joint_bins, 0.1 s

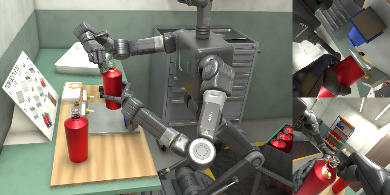R joints 80 18 -48 78 119 -78 -49, 468 46 290, -14 48 -86, -25 83 50, 0, tips 14 41 125, 16 53 126, 6 44 68, -10 41 61, -21 40 55. L joints 35 45 -38 118 118 -43 -145, 422 27 171, 66 -74 -9, 75 66 2, 70, tips 16 0 124, 21 -84 126, 5 -85 126, -12 -86 122, -27 -88 109. Torso joints 249. Base. Camera 554 1194 762, -21 -86 -46, -98 21 5

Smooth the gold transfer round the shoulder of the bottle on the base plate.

127 130 128 132 126 131 131 0 128 128 128 128 128 128 128 128 128 128 128 128 128 128 128 128 131 124 133 119 140 137 146 128 128 128 128 128 128 128 128 128 128 128 128 128 128 128 128 128 128 128
